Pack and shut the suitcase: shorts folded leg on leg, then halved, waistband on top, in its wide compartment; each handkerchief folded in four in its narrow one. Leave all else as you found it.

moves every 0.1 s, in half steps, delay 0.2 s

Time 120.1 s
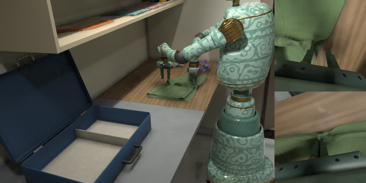C523 R583681677500600500455500410003e608618745 L534677703500600499416501555038e557616635

hold
L500528504500508496500
L499556507498514492500
L502552504499510494500
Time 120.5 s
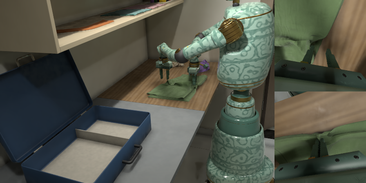C523 R583681677500600500455500410003e608618745 L533679703501600499418502557038e558616636

L504532500
L506516495
L510506493
L514504491
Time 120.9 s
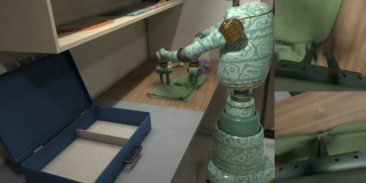C523 R583681677500600500455500410003e608618745 L534687703504600499420504560038e561617640

L514504491
L508504494
hold
hold
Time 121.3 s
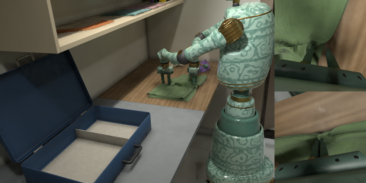C523 R583681677500600500455500410003e608618745 L536688702504600499420504560038e560619636

hold
hold
hold
hold
L502502499
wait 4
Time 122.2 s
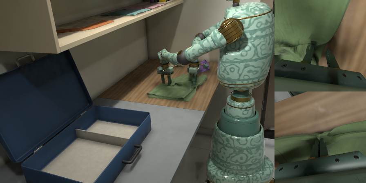C523 R583681677500600500455500410003e608618745 L536688702504600499420504560038e560619636

L500502500
L500502500500500500462
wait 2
L500502500
hold
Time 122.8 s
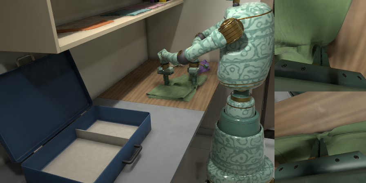C523 R583681677500600500455500410003e608618745 L536688702504600498420504560002e560619637

hold
L504490498
L509482496498498501500
L523484492
R502498499 L533490486499500498500
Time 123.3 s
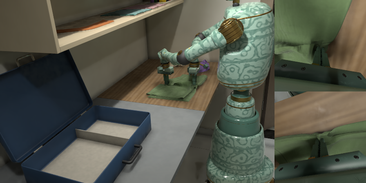C523 R583681677500600500455500410003e608618745 L537686701504600498420504560002e560620635

L525494488
hold
hold
hold
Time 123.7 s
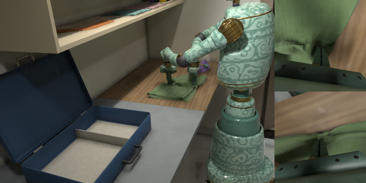C523 R583681677500600500455500410003e608618745 L542685699505600498420505560002e559622631

hold
L520504491503500505500
L535508486505500511514
L529506486
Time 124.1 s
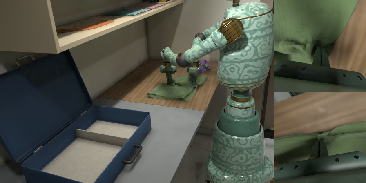C523 R583681677500600500455500410003e608618745 L544686698502600499420502560002e559623630

L511502495
L503500501500500500500
L503496501500500500504
L502480499
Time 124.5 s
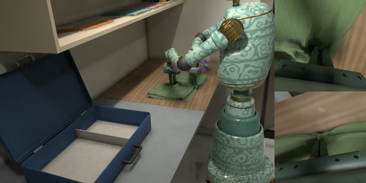C523 R583681677500600500455500410003e608618745 L546686697500600500420500560016e559625626

L497462499
L497452499
L498456501500502500516
L496472502500516500500
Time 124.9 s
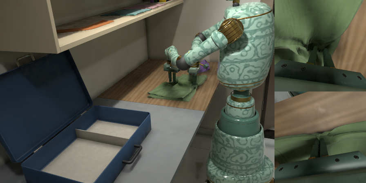C523 R583681677500600500455500410003e608618745 L546679697500600500420499560020e556623626

L493492503500530500500
L491500504500536500500
L493500503498536501500
L492502502498538501500
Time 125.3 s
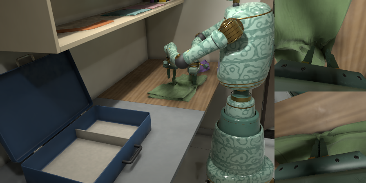C523 R583681677500600500455500410003e608618745 L545676698500600500434500575036e555621626

L493502503500538500500
L491502504500536500500
L491500504500536500500
L493500503500538500500
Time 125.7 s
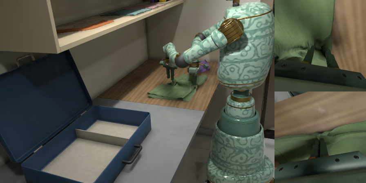C523 R583681677500600500455500410003e608618745 L543677699500600500458500591036e556621628

L493502503501538502500
L493502503501536502500
L493500503500536500500
L491500504500538500500
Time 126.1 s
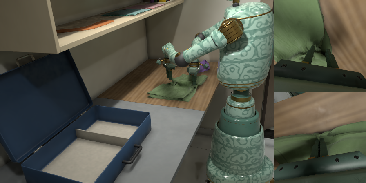C523 R583681677500600500455500410003e608618745 L541677700500600500484500599036e556620629

L491502504500538500500
L491502504500536500500
L493500503503536501500
L493500503503538501500
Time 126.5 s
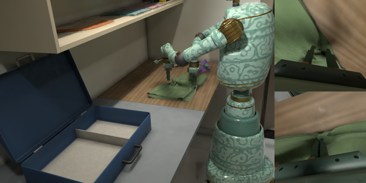C523 R583681677500600500455500410003e608618745 L539678701500600500512500599036e556619631

L492502502500538500500
L491500504500536500500
L493500503500536500500
L493502503500536500500
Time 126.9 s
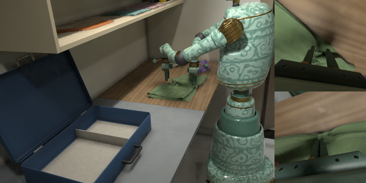C523 R583681677500600500455500410003e608618745 L537678701500600500536499593036e556618632

L493502503501534502500
L495500503501522502500
hold
hold
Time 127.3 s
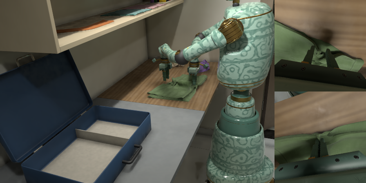C523 R583681677500600500455500410003e608618745 L536678702500600501556500583036e556618633

L502498499500500500500
L500500500
L494510510500506500500
L485520520500512500500
L481524525498514501500
L482526522498512501500
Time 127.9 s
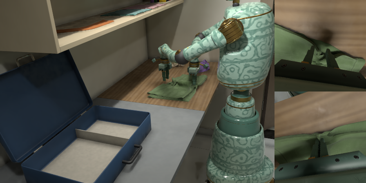C523 R583681677500600500455500410003e608618745 L535680704500600500559499581036e558616636

L491528513501508502500
L499530503
L510522493
L516508486
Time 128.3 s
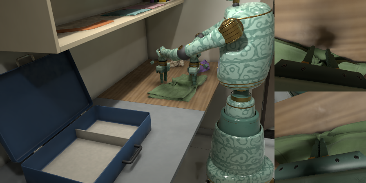C523 R583681677500600500455500410003e608618745 L532686707500600500565500576036e563614644

L521500483
L518500482
L513500490
L505498496499500498497
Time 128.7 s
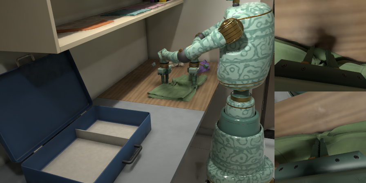C523 R583681677500600500455500410003e608618745 L536688704499600500565500576036e561619637

L502500499
L500500500500500500500
hold
hold
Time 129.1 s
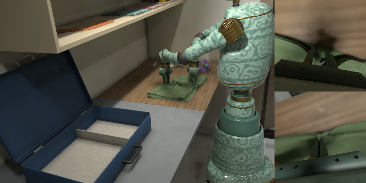C523 R583681677500600500455500410003e608618745 L536688704500600500565500576033e561619637

hold
L502500499
L502502499
L500504500
L501504502
L500504500
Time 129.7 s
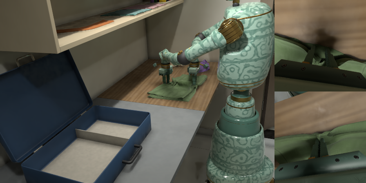C523 R583681677500600500455500410003e608618745 L536689704500600500565500576033e561620637

L502504499
hold
L502502499500500500490
L502504499500500500490
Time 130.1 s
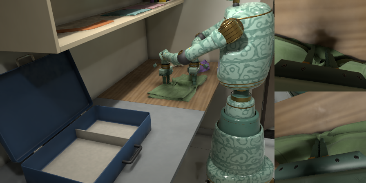C523 R583681677500600500455500410003e608618745 L536689704500600500565500576032e561620637

L502504499500500500490
L502502499500500500490
L500502500500500500491
L500504500500500500493
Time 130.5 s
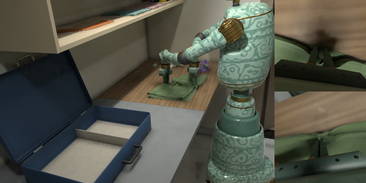C523 R583681677500600500455500410003e608618745 L536689704500600500565500576014e561620637

L502502499500500500495
hold
hold
hold
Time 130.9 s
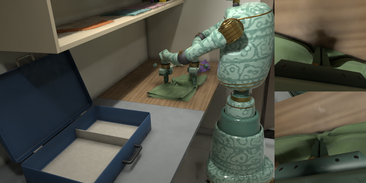C523 R583681677500600500455500410003e608618745 L536689704500600500565500576003e561620637

hold
hold
hold
L501504497
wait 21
L500502500
hold
L501504497
hold
hold
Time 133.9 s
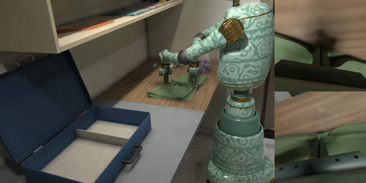C523 R583681677500600500455500410003e608618745 L536689704500600500565500576003e561620637

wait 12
L500490500
L499478498
L496464500500500500495
L493460503
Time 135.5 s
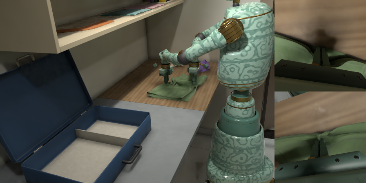C523 R583681677500600500455500410003e608618745 L536687704500600500565500576003e560619637

L495472504
hold
L500498500
hold
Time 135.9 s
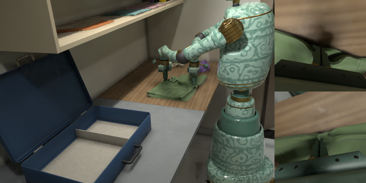C523 R583681677500600500455500410003e608618745 L535682704500600500565500576002e559617636

hold
hold
R500472500 L496470500500496500500
R500444500 L492442502500492500500
R501432502 L487428502500490500500
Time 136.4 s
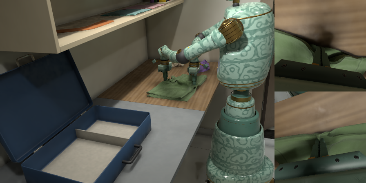C523 R583679677500600500455500411003e607617745 L535680704500600500564500577002e558617636

R501434502 L487428502500490500500
R498434501 L487428502500490500500
R500432500 L490428502500492500500
R501422502e481444507 L491420500500492500500
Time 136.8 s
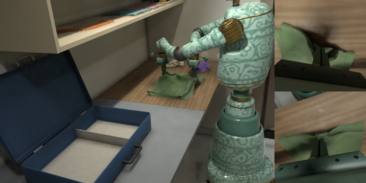C523 R582665678499600500455500411003e603607747 L532665705500600500558500581002e554611636

R501414502e483438506 L493410499500492500500
R501410502e485430505 L495406498500492500500
R499408503e486424504 L495406498498492501500
R499410503e490424502 L495408498498494501500
